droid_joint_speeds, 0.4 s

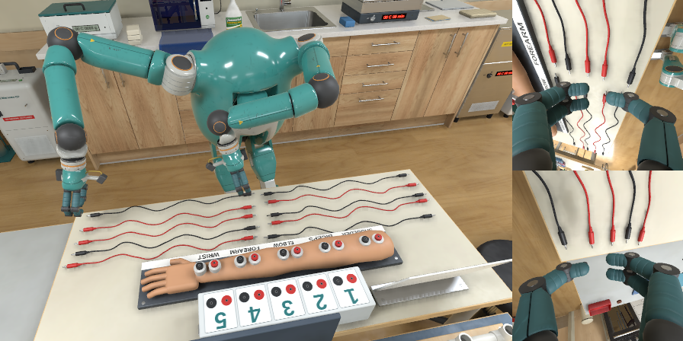R joints 89 131 -101 117 82 -50 24, 300 -621 91, 17 -26 -95, 96 -17 22, 21, tips 0 -20 129, 12 19 131, -12 19 131. L joints 117 8 -85 88 82 -92 95, 393 -132 89, 25 18 -95, -96 18 -22, 21, tips 0 19 129, 12 -19 130, -12 -19 130. Torso joints 427. Base. Camera 1050 -325 780, -70 25 -67, 35 94 -1

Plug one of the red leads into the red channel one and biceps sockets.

[-0.07, -0.10, -0.11, -0.02, -0.13, 0.16, 0.13, 0.83, 0.000, 0.000, 0.000, 0.000, 0.000, 0.000, 0.000, 0.000, 0.000, -0.09, -0.04, -0.07, -0.04, -0.08, 0.06, 0.01, 0.83, 0.000, 0.000, 0.000, 0.000, 0.000, 0.000, 0.000, 0.000, 0.000, 0.000, 0.000, 0.000, 0.000]
